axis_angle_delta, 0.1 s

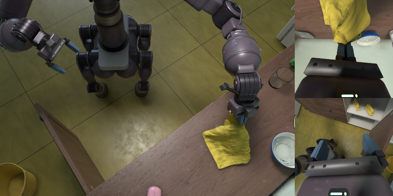R 468 -107 1058, 31 68 -67, 89 -45 -4, 94. L 710 551 999, 40 14 -91, -32 95 1, 3. Camera 965 182 1842, -38 2 -92, 3 100 1

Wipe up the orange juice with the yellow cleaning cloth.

right position: 0.0 0.0 0.0
left position: -2.3 0.8 4.7; rotation: -0.14 0.00 0.99 3.5; gripper: 0.5
